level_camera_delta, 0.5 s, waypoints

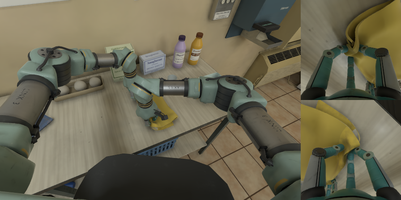R -7 572 343, 8 100 4, -90 9 -42, 12, tips 0 -28 146, 6 3 148, -6 3 148. L -84 573 517, 7 100 3, 91 -8 42, 26, tips 0 25 146, 14 -8 148, -19 -12 148. Base. Head 5 50. Camera 1451, 0 77 64, 100 0 0

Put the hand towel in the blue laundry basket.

R502502500500500500522t500532484i462479462m538478461 L501504500500500501492t500471485i463521467m539523470 B500500500
